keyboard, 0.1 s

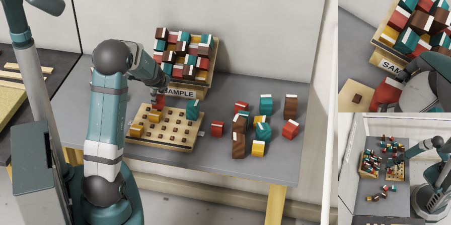R -91 1183 1420, -14 99 7, 46 0 89, 22, tips 16 21 124, 15 71 125, 7 45 63. Base. Camera 1270, -3 66 75, 100 4 0

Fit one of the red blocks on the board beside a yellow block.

> f5 x15
